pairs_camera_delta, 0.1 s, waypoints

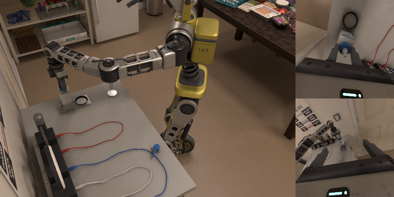R -125 -504 1430, -78 59 -20, -53 -45 72, 110. L -420 -62 1344, -1 73 68, 57 56 -60, 36. Base. Camera 1016, 0 -73 -68

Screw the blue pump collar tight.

R: position x=+0 y=+0 z=+0 | L: position x=+0 y=+0 z=+0 rotation rx=+0.0 ry=+1.8 rz=+1.7 grip=-7 | base forward=+0 left=+0 turn_left=+0.0
